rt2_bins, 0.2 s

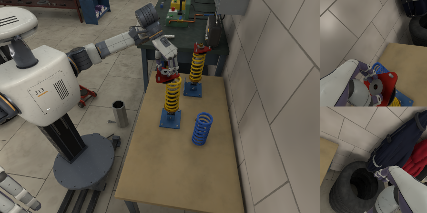R 546 -302 494, 0 0 -100, 100 0 0, 96, tips 15 -12 123, 21 106 124, 4 106 125, -13 107 122, -28 104 102. L 532 296 394, 0 0 -100, -99 13 0, 34, tips 15 -22 124, 24 -71 125, 6 -71 125, -10 -42 56, -22 -42 51. Base. Camera 838 -258 840, -35 59 -73, 86 52 0

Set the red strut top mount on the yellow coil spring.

0 128 128 128 128 128 128 0 128 128 128 128 128 128 128 128 128 128 128 128 128 128 128 130 158 134 129 129 118 205 128 128 128 128 128 128 128 128 128 128 128 128 128 128 128 128 128 128
